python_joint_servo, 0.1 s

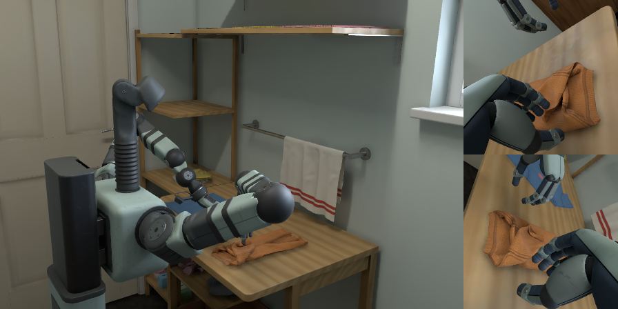R joints 138 53 62 137 45 -8 -55, 381 -109 121, 1 0 -100, 57 82 1, 30, tips 12 18 105, 18 61 105, 3 61 105, -11 61 102. L joints 141 38 50 139 30 7 -43, 380 57 92, 4 -4 -100, -63 77 -6, 29, tips 13 -19 104, 17 -60 105, 4 -60 105, -11 -61 102. Torso joints 566. Base. Camera -407 -1143 726, 56 79 -25, 82 -58 1
right.servo_j([2.410, 0.933, 1.088, 2.391, 0.784, -0.135, -0.960])
right.gripper.move(0.030)
right.move_thumb(0.012, 0.018, 0.105)
right.move_index(0.018, 0.061, 0.105)
right.move_middle(0.003, 0.061, 0.105)
right.move_ring(-0.011, 0.061, 0.102)
left.servo_j([2.465, 0.657, 0.874, 2.426, 0.515, 0.122, -0.753])
left.gripper.move(0.029)
left.move_thumb(0.013, -0.019, 0.104)
left.move_index(0.017, -0.060, 0.105)
left.move_middle(0.004, -0.060, 0.105)
left.move_ring(-0.011, -0.061, 0.102)
torso.move(0.566)
base.move(0.000, 0.000, 0.000)

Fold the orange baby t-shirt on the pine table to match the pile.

right.servo_j([2.387, 0.879, 1.085, 2.417, 0.776, -0.031, -0.857])
right.move_thumb(0.012, 0.019, 0.105)
right.move_index(0.018, 0.060, 0.105)
right.move_middle(0.003, 0.060, 0.105)
right.move_ring(-0.011, 0.060, 0.102)
left.servo_j([2.440, 0.632, 0.866, 2.438, 0.512, 0.186, -0.728])
